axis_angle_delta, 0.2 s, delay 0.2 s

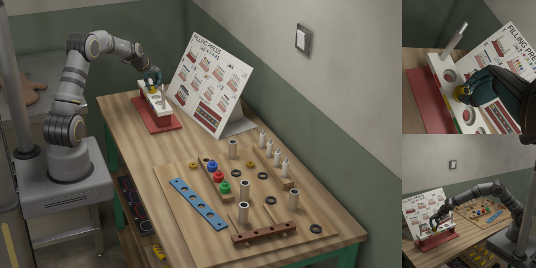R 461 417 118, -2 3 -100, 91 42 -1, 14, tips 12 24 104, 18 51 105, 3 49 105. Base. Camera -32 -1399 1085, 30 79 -54, 93 -36 0

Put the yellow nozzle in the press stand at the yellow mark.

position: 0.0 0.0 -0.2; gripper: 1.7; thumb: 0.0 -0.3 0.0; index: 0.0 0.2 0.0; middle: 0.0 0.2 0.0
base: 0.0 0.0 0.0
